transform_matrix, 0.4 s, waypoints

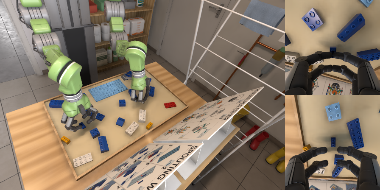R 560 -217 893, 11 2 -99, -12 99 0, 22, tips 18 -19 131, 18 19 130, -18 19 130, -18 -19 130. L 582 78 892, 23 12 -97, -47 88 0, 1, tips 18 9 130, 18 -8 130, -18 -6 130, -18 6 130. Base. Camera 933 -294 1448, -48 51 -71, 61 78 15
right matrix: -0.987 -0.120 0.107 0.560 -0.119 0.993 0.016 -0.217 -0.108 0.003 -0.994 0.893; gripper: 0.022; thumb: 0.018 -0.019 0.131; index: 0.018 0.019 0.130; middle: -0.018 0.019 0.130; ring: -0.018 -0.019 0.130
left matrix: -0.853 -0.471 0.226 0.582 -0.456 0.882 0.116 0.078 -0.254 -0.005 -0.967 0.892; gripper: 0.001; thumb: 0.018 0.009 0.130; index: 0.018 -0.008 0.130; middle: -0.018 -0.006 0.130; ring: -0.018 0.006 0.130
base: 0.000 0.000 0.000

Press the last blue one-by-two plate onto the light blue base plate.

right matrix: -0.987 -0.119 0.107 0.561 -0.119 0.993 0.015 -0.217 -0.108 0.002 -0.994 0.893; index: 0.018 0.019 0.131; middle: -0.018 0.019 0.131; ring: -0.018 -0.019 0.131
left matrix: -0.345 -0.934 0.088 0.487 -0.907 0.356 0.225 0.021 -0.241 -0.002 -0.970 0.889; gripper: 0.000; thumb: 0.018 0.007 0.129; index: 0.018 -0.003 0.127; middle: -0.018 0.000 0.127; ring: -0.018 0.000 0.127
